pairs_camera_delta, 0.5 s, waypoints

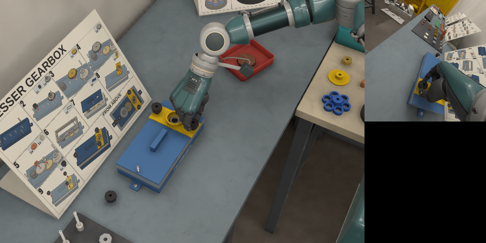R 27 2 1215, 0 61 80, -58 65 -49, 11, tips 15 29 124, 15 65 125, 7 44 64, -10 41 57, -21 41 52. Base. Camera 1043, 0 -61 -79

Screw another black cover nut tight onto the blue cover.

position x=-1 y=+0 z=+1 rotation rx=+0.3 ry=+23.1 rz=+30.0 grip=-11 thumb thumb_x=+2 thumb_y=+16 thumb_z=-5 index index_x=+3 index_y=-17 index_z=-6 middle middle_x=+0 middle_y=+1 middle_z=-1 ring ring_x=+0 ring_y=+2 ring_z=-1 little little_x=+0 little_y=+1 little_z=-1 | base forward=+0 left=+0 turn_left=+0.0
